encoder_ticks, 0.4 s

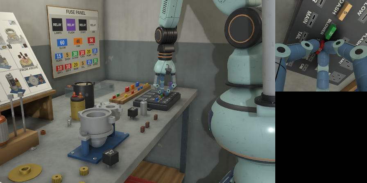R joints 28 27 130 13 15 -39, 306 -176 43, 1 -1 -100, 100 -1 1, 5, tips 0 -11 145, 7 8 144, -7 8 144. Torso joints 282. Base. Camera -36 836 329, 41 -88 -26, -91 -42 0
2365,2359,3531,2196,2223,1601,5,0,-11,145,7,8,144,-7,8,144,282,0,0,2048

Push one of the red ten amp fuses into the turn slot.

2375,2316,3508,2160,2288,1628,8,0,-13,144,9,8,143,-8,8,143,282,0,0,2048
